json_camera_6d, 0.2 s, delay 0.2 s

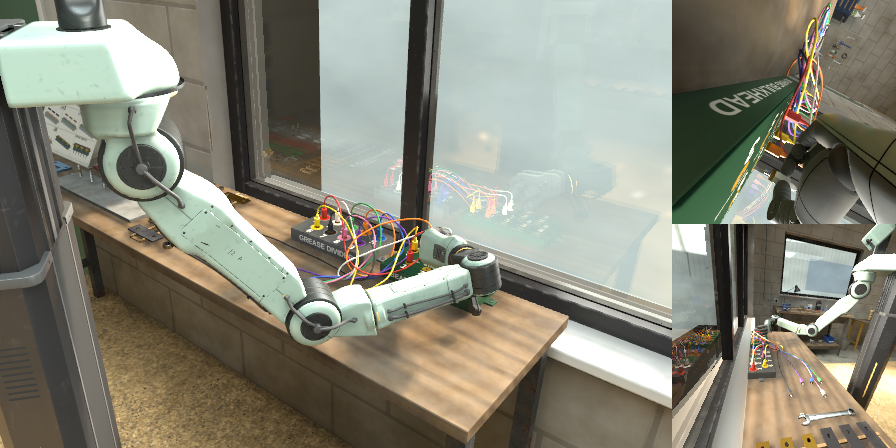R 270 50 1414, 44 -19 88, -89 -18 41, 1, tips 24 41 129, 25 68 131, 8 54 75, -14 52 67. Base. Camera 742, 0 -90 -44
{"arm": {"position": [0.270, 0.050, 1.414], "rotation": [-0.083, 0.966, 0.246, -0.895, -0.181, 0.408], "gripper": 0.001, "thumb": [0.024, 0.041, 0.129], "index": [0.025, 0.068, 0.131], "middle": [0.008, 0.054, 0.075], "ring": [-0.014, 0.052, 0.067]}, "base": [0.000, 0.000, 0.000]}

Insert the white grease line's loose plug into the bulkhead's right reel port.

{"arm": {"position": [0.270, 0.065, 1.421], "rotation": [-0.064, 0.966, 0.249, -0.894, -0.166, 0.415], "gripper": 0.000, "thumb": [0.026, 0.051, 0.124], "index": [0.026, 0.060, 0.126], "middle": [0.008, 0.054, 0.075], "ring": [-0.014, 0.052, 0.067]}, "base": [0.000, 0.000, 0.000]}
